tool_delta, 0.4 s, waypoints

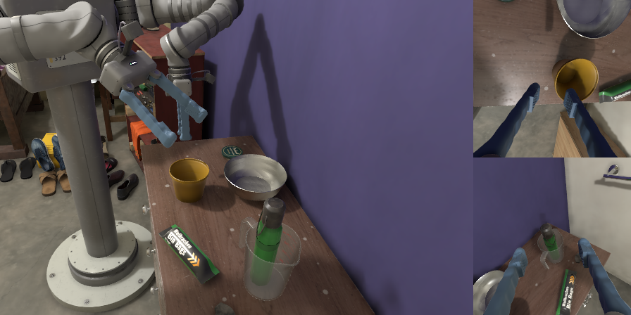R -73 296 535, 77 53 -36, -45 4 -89, 87. L -115 501 856, 10 97 -24, 26 -26 -93, 42. Camera 673, 5 56 83, 100 -9 0

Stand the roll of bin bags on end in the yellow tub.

R448498523485481512500 L503479450501500500500
